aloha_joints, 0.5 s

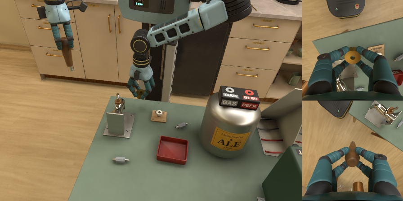R joints 94 48 -77 100 -84 105 -165, 475 -204 1107, 0 0 -100, 79 62 0, 11, tips 19 -14 130, 19 13 130, -19 12 130, -19 -13 130. L joints 100 20 -119 106 -87 63 166, 399 40 899, 0 0 -100, 12 99 0, 14, tips 19 15 130, 19 -15 130, -19 -14 131, -19 15 131. Torso joints 737. Camera 1074 232 1464, -74 -16 -65, -25 97 4
[1.750, 0.345, -2.084, 1.849, -1.524, 1.093, 2.900, 0.13, 0.019, 0.015, 0.130, 0.019, -0.015, 0.130, -0.019, -0.014, 0.131, -0.019, 0.015, 0.131, 1.645, 0.840, -1.348, 1.747, -1.471, 1.830, -2.884, 0.10, 0.019, -0.014, 0.130, 0.019, 0.013, 0.130, -0.019, 0.012, 0.130, -0.019, -0.013, 0.130, 0.737]

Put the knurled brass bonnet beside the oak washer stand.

[1.648, 0.289, -2.166, 1.771, -1.613, 0.995, 2.851, 0.00, 0.018, 0.008, 0.128, 0.020, -0.002, 0.124, -0.018, -0.001, 0.125, -0.018, 0.001, 0.125, 1.643, 0.841, -1.349, 1.750, -1.473, 1.827, -2.883, 0.00, 0.018, -0.007, 0.126, 0.022, -0.001, 0.124, -0.016, 0.000, 0.125, -0.016, 0.000, 0.124, 0.739]
